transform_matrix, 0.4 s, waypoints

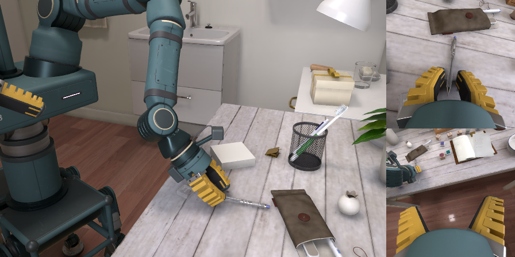R 497 -206 216, 66 21 -72, 26 -96 -4, 87. L 706 90 21, 65 26 -72, 37 -93 1, 23. Camera 1023 -401 455, -56 70 -44, 78 62 1
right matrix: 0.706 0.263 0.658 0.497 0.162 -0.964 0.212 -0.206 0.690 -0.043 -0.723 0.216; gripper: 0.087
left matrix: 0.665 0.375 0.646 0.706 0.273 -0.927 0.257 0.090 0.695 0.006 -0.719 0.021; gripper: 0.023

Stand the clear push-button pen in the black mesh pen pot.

right matrix: 0.705 0.262 0.659 0.497 0.163 -0.964 0.209 -0.206 0.690 -0.040 -0.723 0.216
left matrix: 0.664 0.374 0.648 0.706 0.272 -0.927 0.256 0.090 0.697 0.007 -0.717 0.014; gripper: 0.021
